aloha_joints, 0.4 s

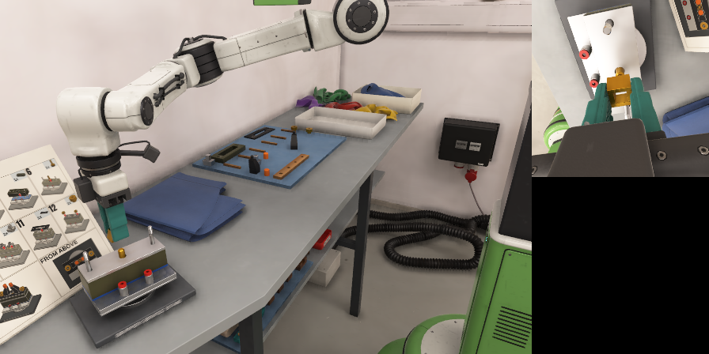R joints -24 76 -93 91 76 -88 44, 594 518 1012, 0 -1 -100, 95 -32 0, 24. Torso joints 551. Base. Camera 36 898 1397, 47 -77 -42, -86 -51 -3
[-0.416, 1.323, -1.615, 1.586, 1.328, -1.540, 0.768, 0.26, 0.551, 0.000, 0.000, 0.000]

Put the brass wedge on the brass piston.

[-0.419, 1.303, -1.628, 1.572, 1.303, -1.521, 0.763, 0.00, 0.551, 0.000, 0.000, 0.000]
